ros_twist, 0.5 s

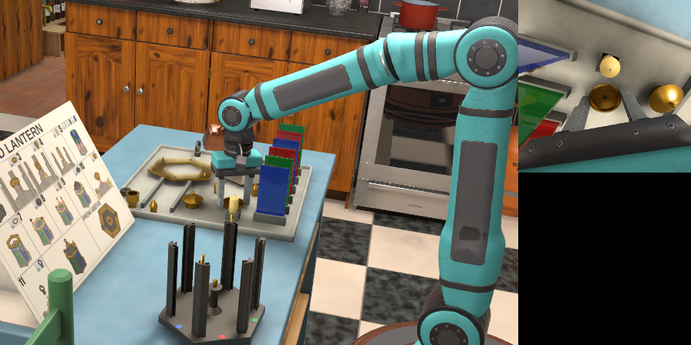R 512 -318 25, 0 0 -100, 99 16 0, 55. Camera 789 1118 731, -21 -89 -39, -98 19 8

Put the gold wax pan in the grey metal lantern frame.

twist: {linear: {x: 0.001, y: 0.000, z: 0.039}, angular: {x: 0.00, y: 0.00, z: 0.00}}
gripper: {position: 0.045}
